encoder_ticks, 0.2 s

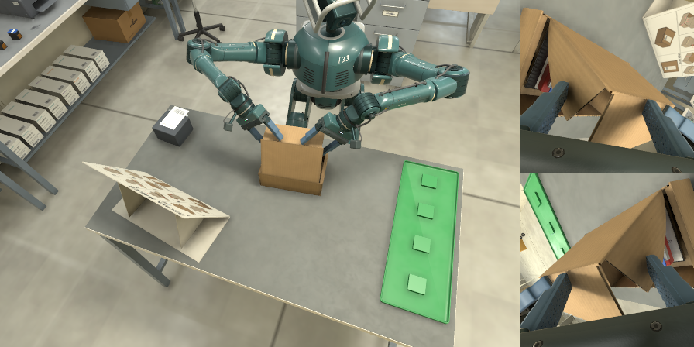R joints 124 53 -108 100 -49 57 -122, 494 -137 207, 24 64 -73, -23 -69 -69, 85. L joints 117 35 -99 96 123 -52 72, 501 10 207, 22 -65 -73, 19 -71 68, 85. Torso joints 256. Base. Camera 1176 69 1059, -52 -20 -83, -23 97 -9
3461,2655,816,3185,1494,2699,666,85,3379,2448,917,3135,3443,1452,2868,85,256,0,0,2048

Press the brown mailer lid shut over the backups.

3461,2653,814,3185,1491,2699,667,85,3378,2445,915,3131,3443,1450,2868,85,255,0,0,2048
